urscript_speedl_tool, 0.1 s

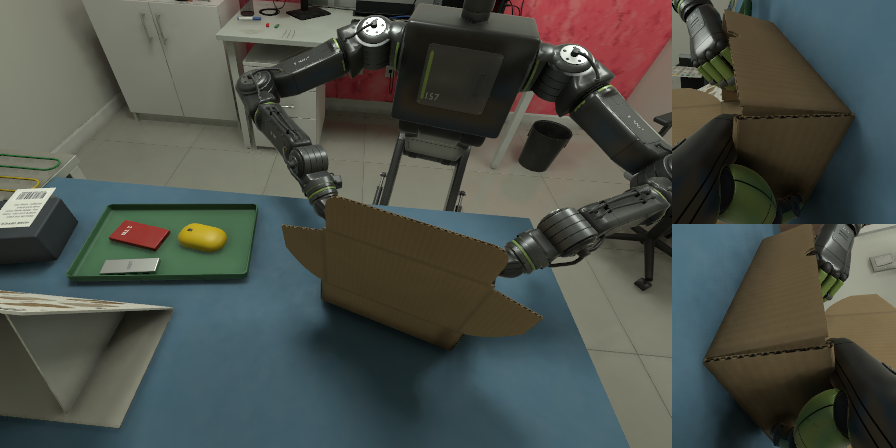R 31 540 386, -14 75 -65, 87 -22 -44, 13, tips 8 29 124, 20 56 123, 4 58 123, -12 59 121, -28 60 110. L 239 540 298, -30 75 -59, 91 3 -42, 16, tips 15 -31 124, 21 -63 125, 4 -61 125, -13 -58 122, -27 -60 109. Base. Camera 1367, 3 73 68, 100 -4 0

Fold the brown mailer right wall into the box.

speedl(in_tool([-0.041, 0.003, -0.038, 0.06, 0.10, -0.06]), a=5) # right
rq_move(215) # right
set_thumb([0.003, -0.017, 0.003]) # right
set_index([0.000, 0.000, 0.000]) # right
set_middle([0.000, 0.000, 0.000]) # right
set_ring([0.000, 0.024, 0.000]) # right
set_little([-0.001, 0.041, 0.000]) # right
speedl(in_tool([-0.002, 0.000, 0.010, 0.00, 0.00, 0.00]), a=5) # left
rq_move(251) # left
set_thumb([0.000, 0.000, 0.000]) # left
set_index([0.000, 0.000, 0.000]) # left
set_middle([0.000, 0.000, 0.000]) # left
set_ring([0.000, 0.000, 0.000]) # left
set_little([0.000, 0.000, 0.000]) # left
set_base([0.000, 0.000, 0.00])
